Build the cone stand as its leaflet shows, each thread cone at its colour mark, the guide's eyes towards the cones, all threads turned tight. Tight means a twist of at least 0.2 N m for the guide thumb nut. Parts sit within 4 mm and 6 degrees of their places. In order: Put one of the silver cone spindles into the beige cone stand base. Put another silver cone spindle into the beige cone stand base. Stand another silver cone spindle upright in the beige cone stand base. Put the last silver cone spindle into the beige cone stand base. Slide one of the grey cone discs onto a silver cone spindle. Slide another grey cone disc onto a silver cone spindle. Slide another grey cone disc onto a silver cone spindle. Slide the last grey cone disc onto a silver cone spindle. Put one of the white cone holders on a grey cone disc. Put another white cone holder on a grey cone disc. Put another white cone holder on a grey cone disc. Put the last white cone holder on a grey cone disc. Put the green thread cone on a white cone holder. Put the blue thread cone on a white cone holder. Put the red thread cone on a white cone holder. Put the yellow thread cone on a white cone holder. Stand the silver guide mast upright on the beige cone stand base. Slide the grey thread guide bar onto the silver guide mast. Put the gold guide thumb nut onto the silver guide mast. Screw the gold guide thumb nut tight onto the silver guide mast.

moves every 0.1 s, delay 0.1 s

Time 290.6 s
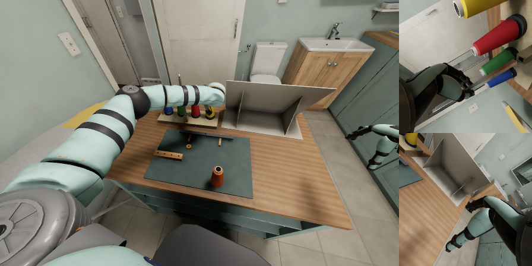C548 R605580303500600500521500598081t513490603i518589604m503590605e626524211 L474589395408534517482502402006t513470604i520452605m505452605e449552328

L499501498500501500500
hold
hold
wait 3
L498498498
hold
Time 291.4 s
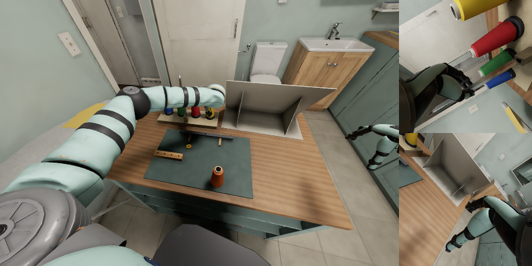C548 R605580303500600500521500598081t513490603i518589604m503590605e626524211 L474589394408534518481502402006t513470604i520452605m505452605e448553328

hold
hold
L498501498e503499500
L498504497e503500500
L498504497
L499503498
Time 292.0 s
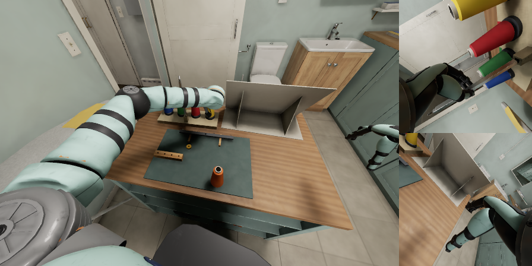C548 R605580303500600500521500598081t513490603i518589604m503590605e626524211 L474591394408534518481502402006t513470604i520452605m505452605e448553328

L499502499
L499502499
hold
L498501499
Lt503490497
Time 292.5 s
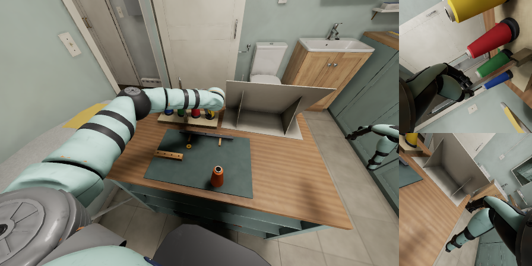C548 R605580303500600500521500598081t513490603i518589604m503590605e626524211 L474592394408534518481502402005t512470604i520452605m505452605e448553328

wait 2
L498499499
L498497499
L499496499
L499495499
L499494499
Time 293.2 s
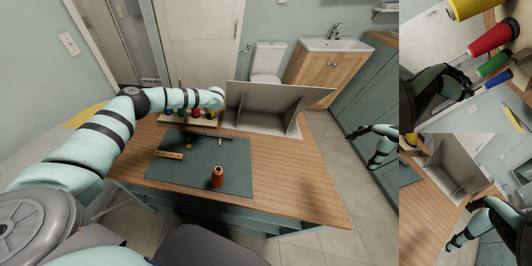C548 R605580303500600500521500598081t513490603i518589604m503590605e626524211 L474591394408534518481502402006t513470604i520452605m505452605e448553328

L499495498
L499496498
hold
hold
hold
hold
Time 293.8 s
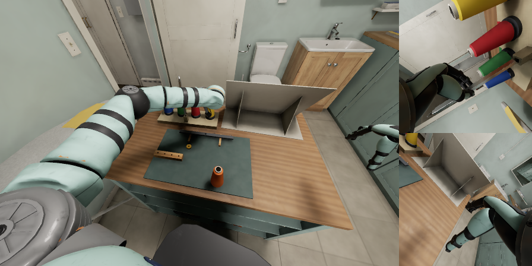C548 R605580303500600500521500598081t513490603i518589604m503590605e626524211 L474590394408534518481502402006t513470604i520452605m505452605e448552328

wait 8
L499501498
L499503498
L499503498
L499503498
L498502499
L498502499
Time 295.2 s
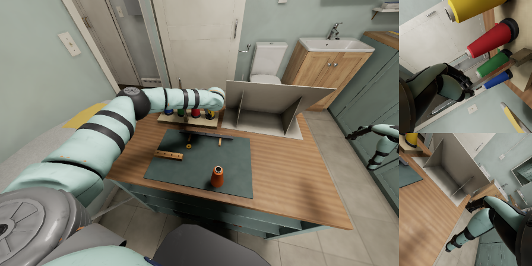C548 R605580303500600500521500598081t513490603i518589604m503590605e626524211 L474592393408534518481502402006t513470604i520452605m505452605e448554328

hold
hold
hold
L499500500
L499502501
L499503501
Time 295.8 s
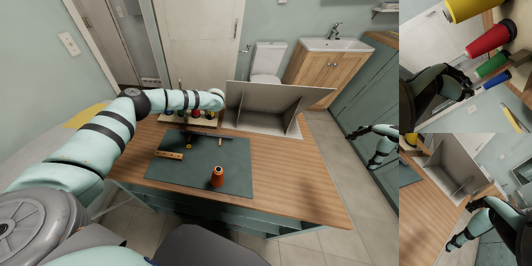C548 R605580303500600500521500598081t513490603i518589604m503590605e626524211 L474594394408534518481502402006t513470604i520452605m505452605e449554328

L500504500
L500507499
L499510499
L499511499
L499510499
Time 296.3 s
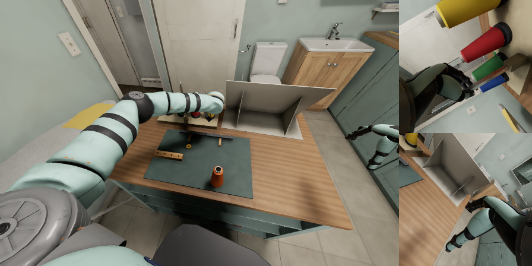C548 R605580303500600500521500598081t513490603i518589604m503590605e626524211 L474598395408534518481502402006t513470604i520452605m505452605e450557328

L499508499
L499505498
L499502498
L498500499t503489496
hold
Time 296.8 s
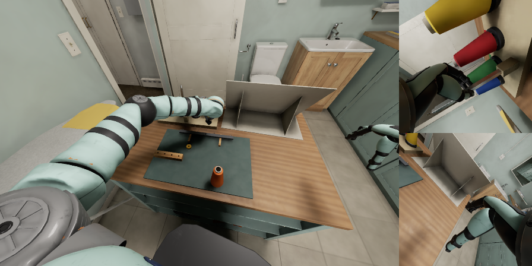C548 R605580303500600500521500598081t513490603i518589604m503590605e626524211 L474602395408534518481502402005t512470604i520452605m505452605e451559327

hold
Lt503492498i499504499m500503499
Lt501497500i500501500m500501500
Lt500501500i500499500m500499500
L499499499t500501500i500499500m500499500
Lt500502500i500498500m500498500
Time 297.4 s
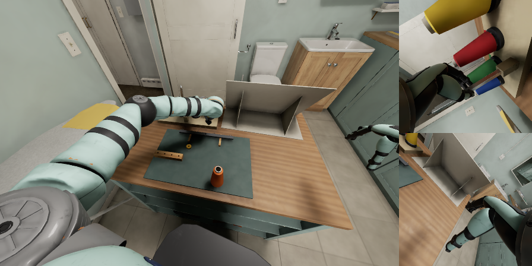C548 R605580303500600500521500598081t513490603i518589604m503590605e626524211 L474602395408534518481502402008t512472605i520451606m505451606e451559327

Lt500502500i500497500m500497500
Lt500505500i500494500m500495500
Lt501504500
Lm500497500
hold
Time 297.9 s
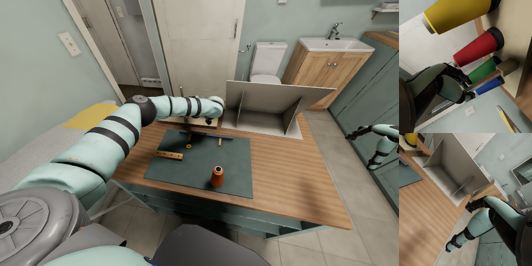C548 R605580303500600500521500598081t513490603i518589604m503590605e626524211 L474602395408534518481502402018t512476605i520445606m505446606e451559327

hold
hold
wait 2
L501498498
L512493496
L523489494500500499500t500502500i500499500m500498500
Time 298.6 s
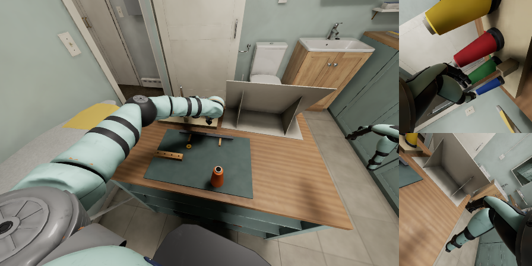C548 R605580303500600500521500598081t513490603i518589604m503590605e626524211 L477601394408534518481502402019t513477605i520444606m505445606e453559327

L524487491499500495500t500506500i500495500m500494500e517493499
L518488488498500491500
L511495487498500487500
L507503487497500484500
L505507487496500482500
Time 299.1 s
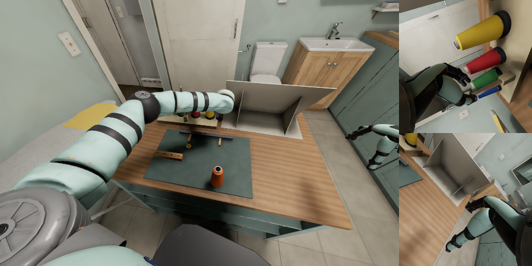C548 R604580303500600500521500598081t513490603i518589604m503590605e626524211 L486599388416551517481502402030t512482605i520440606m505439606e453556327

L505508487496500482500
L505507487496500483500
L505507487496500483500
L506508487496500482500
L505508487496500482500
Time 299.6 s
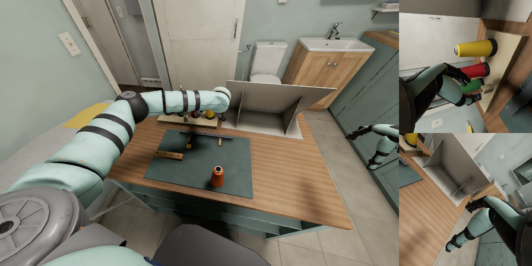C548 R605580303500600500521500598081t513490603i518589604m503590605e626524211 L491605381438578513481501402031t512482605i520439606m505439606e444557328

L504508487496500483500
L505508487496500483500
L505508487497500483500e483503498
L505508487497500482500
L505509487496500482500
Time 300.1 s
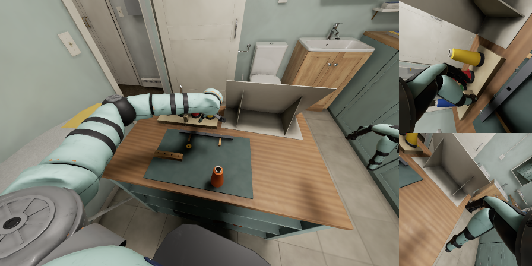C548 R605580303500600500521500598081t513490603i518589604m503590605e626524211 L496611374468594507481501402031t512482605i520439606m505439606e433559327

L505511487496500483500
L505514488496501484500
L504516489497501485500
L503520491497500488500
L502521493498500491500
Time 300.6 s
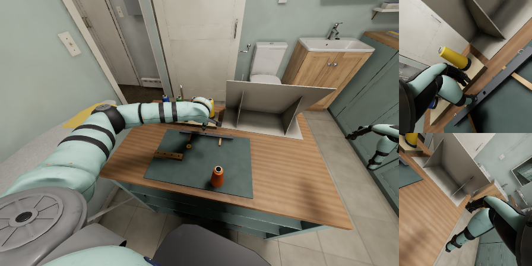C548 R605580303500600500521500598081t513490603i518589604m503590605e626524211 L500620368496600501481500402031t512482605i520439606m505439606e425566324

L500517496
L499510498500500498500
L499504499
hold
L500499499
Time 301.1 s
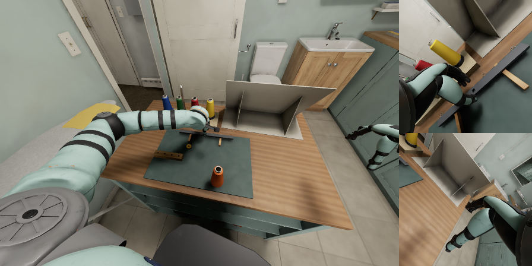C548 R605580303500600500521500598081t513490603i518589604m503590605e626524211 L500626367500600500481500402031t512482605i520439606m505439606e424569322

hold
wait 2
L499504500500501500500
L499509501500501501500
L499509501
L500507500
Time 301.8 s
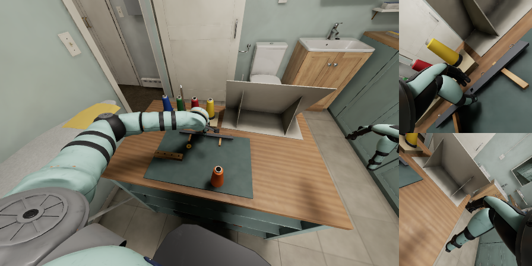C548 R605580303500600500521500598081t513490603i518589604m503590605e626524211 L500629368499600500480500402031t512482605i520439606m505439606e425571322

L500503499
hold
hold
Lt500493500i500506500m500506500
hold
Lt500494500i500507500m500506500
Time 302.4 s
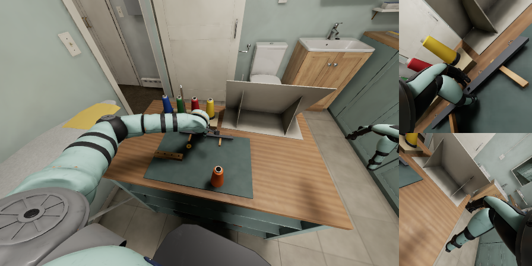C548 R605580303500600500521500598081t513490603i518589604m503590605e626524211 L500631368499600500480500402025t512479605i520442606m505442606e425572322

Lt500495500i500506500m500506500
Lt500499500i500502500m500501500
Lt500495499i499503499m500502499
Lt501491497i499505498m500503498
Lt501489497i499506498m500505498
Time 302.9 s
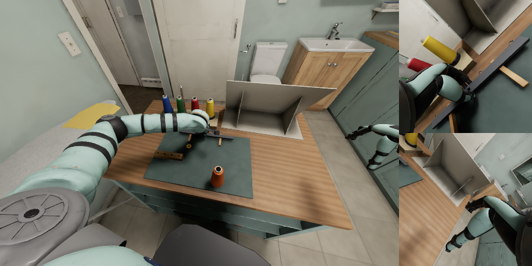C548 R605580303500600500521500598081t513490603i518589604m503590605e626524211 L500631368499600500480500402015t512475605i520447606m505447605e425572322

hold
Lt501490497i499506498m500505498
hold
hold
L499484499
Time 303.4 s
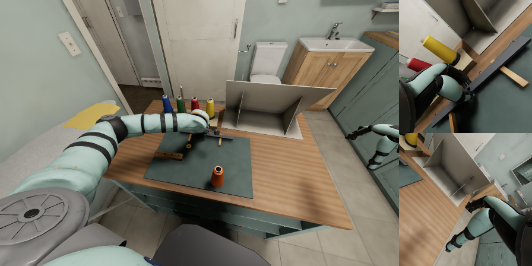C548 R605580303500600500521500598081t513490603i518589604m503590605e626524211 L500631368499600500480500402013t512474604i520448605m506447605e425572322

L499468499
L499457499e496476505
L499450499e497471506
L499448499
L499447500
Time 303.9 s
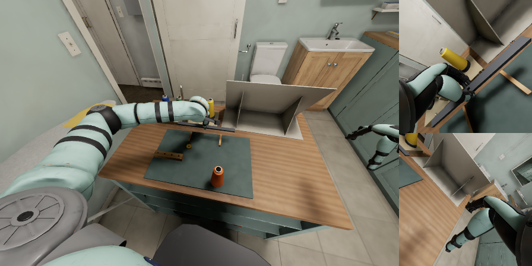C548 R605580303500600500521500598081t513490603i518589604m503590605e626524211 L500610368500600501480501402013t512474604i520448605m506447605e423559324

L496447503
L491449507
L484453514
L478458520500499500500
L474464524
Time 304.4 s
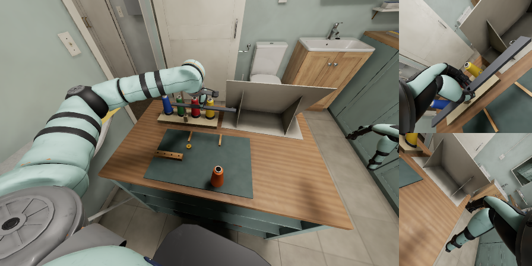C548 R605580303500600500521500598081t513490603i518589604m503590605e626524211 L495584373500600500480500402013t512474604i520448605m506447605e419546324

L471468528500499500500
L470469529
L469470528501499500500
L470477527
L474486524501499501500
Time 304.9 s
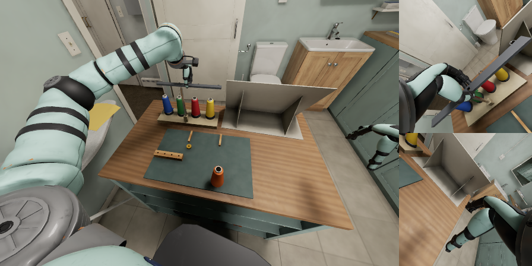C548 R605580303500600500521500598081t513490603i518589604m503590605e626524211 L479567388500600500481500402013t512474604i520448605m506447605e415540322

L483501515
L492514506501499500500
L497514502
L499508500
L500503498
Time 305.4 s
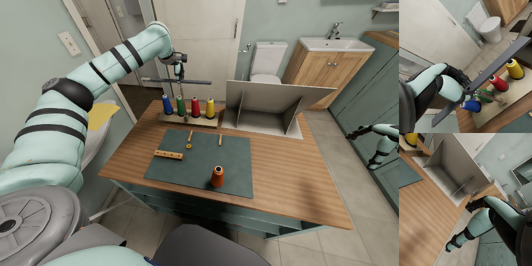C548 R605580303500600500521500598081t513490603i518589604m503590605e626524211 L473570395499600501483501402013t512474604i520448605m506447605e415543322

hold
hold
L499499499
hold
hold
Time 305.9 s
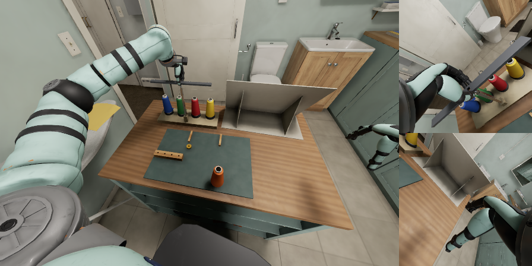C548 R605580303500600500521500598081t513490603i518589604m503590605e626524211 L473571395499600501483501402013t512474604i520448605m506447605e414543322

hold
L501500499
L501502499500500501500
L501503499501500502500
L500504498
L501506497502500501500
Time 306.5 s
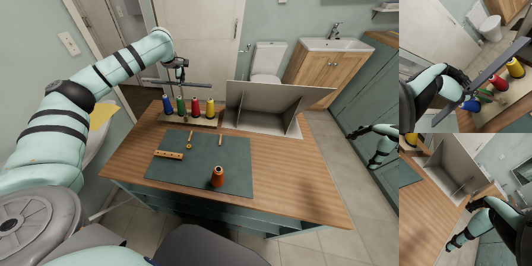C548 R605580303500600500521500598081t513490603i518589604m503590605e626524211 L473573395498600502483501402013t512474604i520448605m506447605e415544322

L501506497
L500505497
L500504498501500500500
L499501501
L497500502
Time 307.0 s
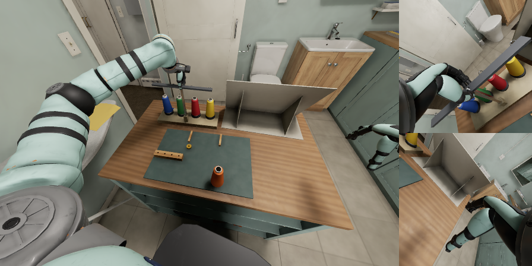C548 R605580303500600500521500598081t513490603i518589604m503590605e626524211 L473576395497600504483503402013t512474604i520448605m506447605e414545322

L497500503
L497500503
hold
L498501501499500500500t502489497i500505499
L498499501497500499500
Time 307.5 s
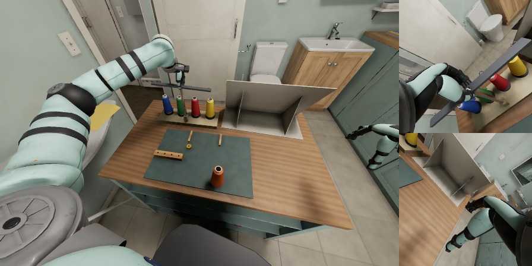C548 R605580303500600500521500598081t513490603i518589604m503590605e626524211 L472577396497600503483503402013t513474604i520448605m506448605e414545322

L499498500496500497500
L500498499
L500498498
L501499496
L502499495
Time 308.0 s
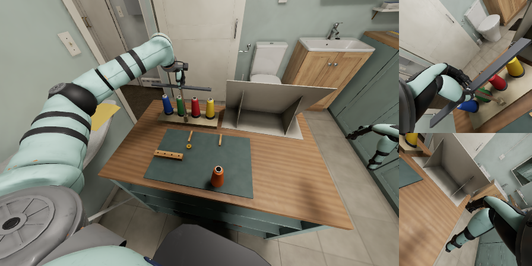C548 R605580303500600500521500598081t513490603i518589604m503590605e626524211 L473577395499600500483499401013t513474604i521448606m506448605e415545322

L501498496
hold
hold
L500499499
hold
hold
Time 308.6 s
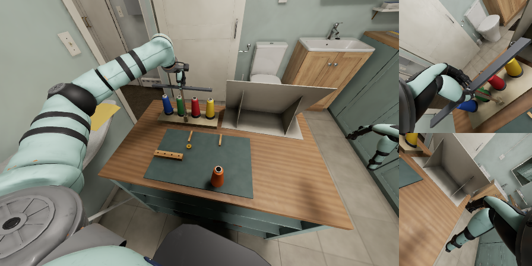C548 R605580303500600500521500598081t513490603i518589604m503590605e626524211 L473577395499600500483499401013t513474604i521448606m506448605e415545322

hold
hold
L500498499
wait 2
L500499498
L499500498500499499500
L499500499501498499500
L500499499501498499500
L500499499
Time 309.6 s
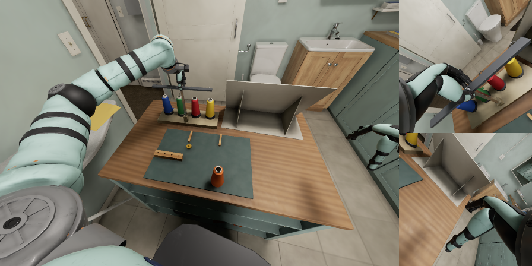C548 R605580303500600500521500598081t513490603i518589604m503590605e626524211 L473578395500600500485500401013t513474604i521448606m506448605e414546322

L499500499500499499500
L499500499501498499500
hold
L499500498500499499500
hold
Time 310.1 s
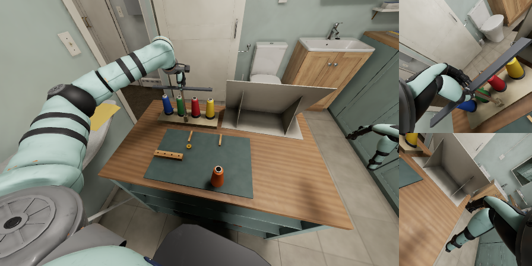C548 R605580303500600500521500598081t513490603i518589604m503590605e626524211 L473578395502600501487501401013t513474604i521448606m506448605e414546322

L500500499500500500500
hold
Lt501491498i499504499m499503500
Lt500497500i500501500m500501500
Lt500501500i500499500m500499500
Lt500501500i500499500
Lt500502500i500498500m500498500
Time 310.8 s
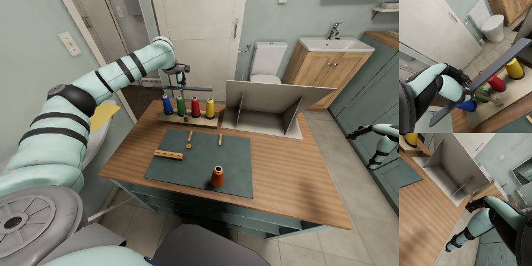C548 R605580303500600500521500598081t513490603i518589604m503590605e626524211 L473578395502600501487501401016t513476605i521447606m506446605e414546322

Lt500502500i500497500m500497500
L499498499t500506500i500493500m500494500
Li500493500m500494500
Li499495500
Lt500502500
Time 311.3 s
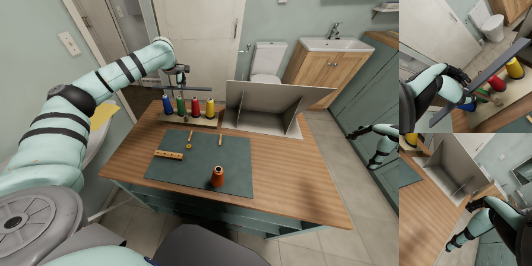C548 R605580303500600500521500598081t513490603i518589604m503590605e626524211 L473578395502600501487501401029t512481605i521439606m506439605e414546322

hold
hold
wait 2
L500496499
L500483499
L500470497500501500500t500502500i500499500m500498500
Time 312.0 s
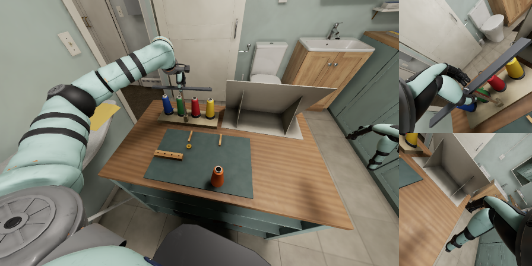C548 R605580303500600500521500598081t513490603i518589604m503590605e626524211 L473577395502600501487501401031t512482605i520439606m506439605e414545322

L500467487500505500500t500505500i500496500m500495500
L502472477500509500500
L503496469500513501500
L503522463500515501500
L503535462499516500500
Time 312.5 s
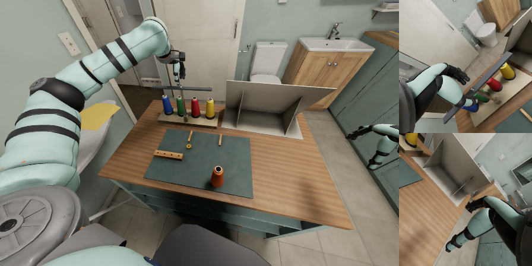C548 R605580303500600500521500598081t513490603i518589604m503590605e626524211 L475568384501600501472502404039t512487605i520435606m506434605e406542318

L503538463499516500500
L503538462499516500500
L504538462499516500500e485510489
L504538463499515501500
L504540465499514501500
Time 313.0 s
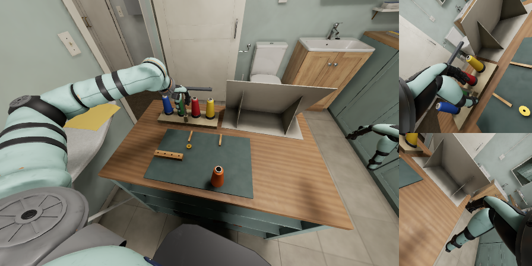C548 R605580303500600500521500598081t513490603i518589604m503590605e626524211 L477590364500600501445501417040t512487605i520435606m506434605e396549311

L503544470499513500500
L502545476499510500500
L501545482499507500500
L501543488500505500500
L500537493500503500500
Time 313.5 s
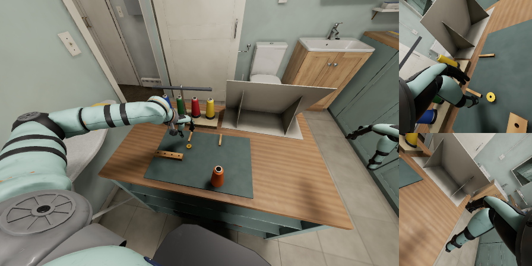C548 R605580303500600500521500598081t513490603i518589604m503590605e626524211 L479615351500600500430500429040t512487605i520435606m506434605e394561308

L500529496
L500519498
L500511499
hold
L499500499
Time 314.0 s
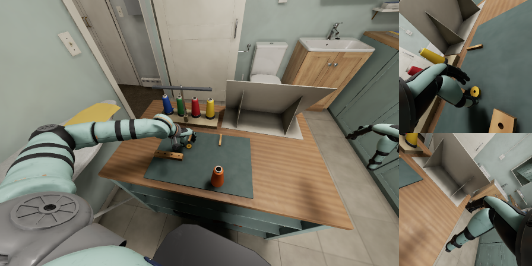C548 R605580303500600500521500598081t513490603i518589604m503590605e626524211 L479628349500600500428500430040t512487605i520435606m506434605e395567307

hold
hold
hold
L500505499
L499511499
L499511499501500499500
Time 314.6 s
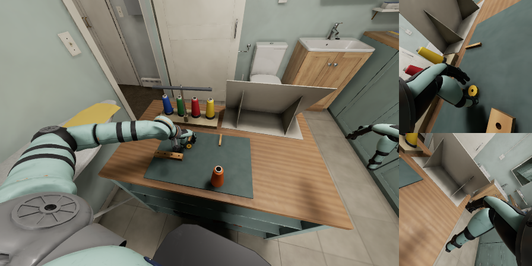C548 R605580303500600500521500598081t513490603i518589604m503590605e626524211 L479630350500600500428500430040t512487605i520435606m506434605e395569307

L500508499
L499504499500500500500
hold
hold
Lt500495500i500504500m500503500
Lt500493500i500506500m500508500
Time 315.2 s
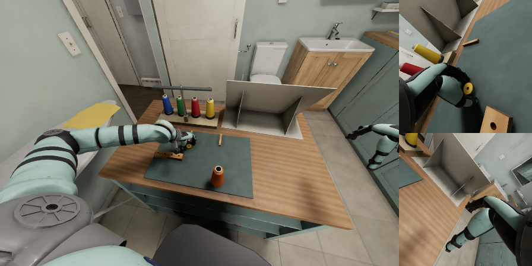C548 R605580303500600500521500598081t513490603i518589604m503590605e626524211 L478633349500600500428500430038t512486605i520435606m506435605e395570306

Li500507500m500511500
Lt500494500i500507500m500505500
Lt500495500m500504500
Lt500498499i500503499
Lt501494499i500505499m500505499
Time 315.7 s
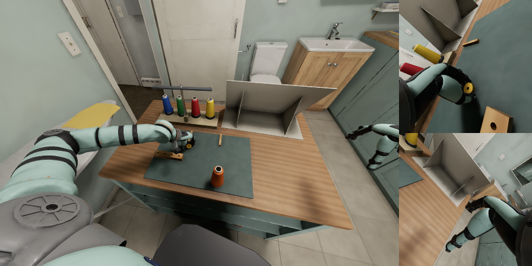C548 R605580303500600500521500598081t513490603i518589604m503590605e626524211 L478633349500600500428500430021t512478605i520444606m506444606e395570306

Lt501490497i499506498m499506498
Lt501492498i499504499m499504498
Lt501491498i499504499m500505498
hold
L500496499
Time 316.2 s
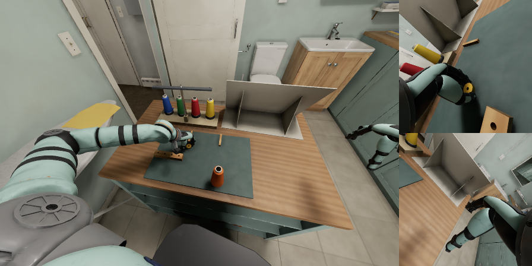C548 R605580303500600500521500598081t513490603i518589604m503590605e626524211 L478633349500600500428500430019t513477604i520446605m506445605e395570306

L500484500t500490498
L500469500500499500500
L499458503500496500500t500491498
L499452507500493500500t500492498i500504499
L498452512500489500500t500493498
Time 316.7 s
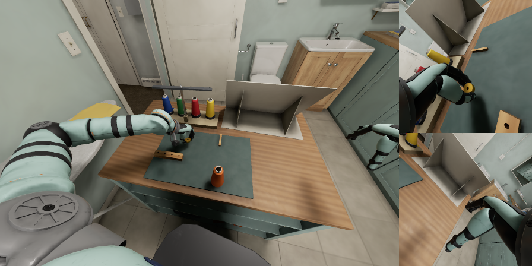C548 R605580303500600500521500598081t513490603i518589604m503590605e626524211 L478616351500600500433501426019t512477604i520446605m506445605e394561308

L498455516500485500500i500503499m499504499
L498462517500483500500t500494498
L497468518500483500500
L497473518500483500500t501492498
L498476518500482500500t501489497i499504499m500506498
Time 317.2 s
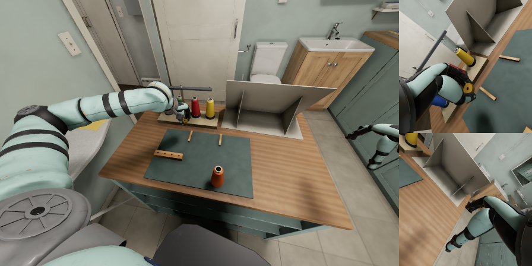C548 R605580303500600500521500598081t513490603i518589604m503590605e626524211 L477597361501600500459500409019t512477604i520446605m505445605e397552312

L498477518500482501500t501488497i499505499
L497478518500483501500
L498478517501483500500
L498478517501483500500
L497479518500483500500t501490498i499504499
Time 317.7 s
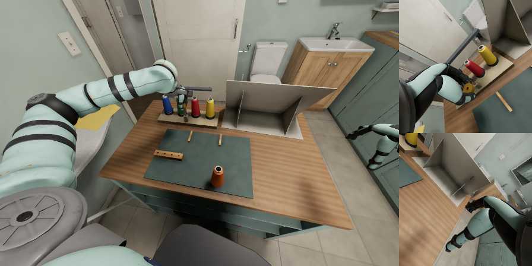C548 R605580303500600500521500598081t513490603i518589604m503590605e626524211 L476585372500600500492500400018t512477604i520446605m505445605e405548317

L497479518500483500500t500491498
L498478518501483501500t500492498m500505498
L497478518501483501500t500493498i500503499
L497479517501482500500t500494499m500504499
L498478517501482500500t500495499i500502500
